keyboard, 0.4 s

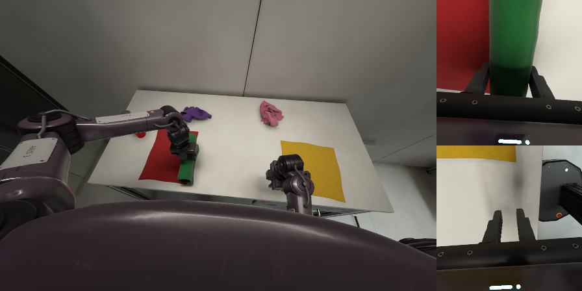R 243 683 198, 0 100 0, -9 0 -100, 22. L -152 684 322, 0 100 0, 100 0 -8, 57. Base. Head 5 60. Camera 1640, 0 87 50, 100 0 0

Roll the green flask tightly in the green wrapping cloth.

L> d32 f30 s3 x6
